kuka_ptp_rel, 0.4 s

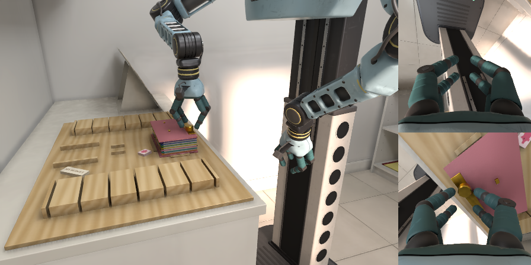R joints 59 33 -99 110 -121 80 -54, 326 -86 884, -5 -6 -100, 73 -68 0, 31, tips 19 -23 131, 19 24 131, -19 24 131, -19 -24 131. L joints 32 45 -114 110 -140 38 3, 74 86 760, -31 -35 -88, 22 -93 29, 19, tips 19 18 131, 19 -18 131, -19 -18 131, -19 18 131. Torso joints 831. Base. Camera 666 633 1140, -43 -84 -34, -89 46 -2

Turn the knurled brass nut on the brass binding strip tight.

R: PTP_REL {A1 7.13, A2 -1.14, A3 -7.58, A4 0.44, A5 -0.10, A6 -5.12, A7 -44.89}
R: GRIP(30.5)
L: GRIP(19.9)
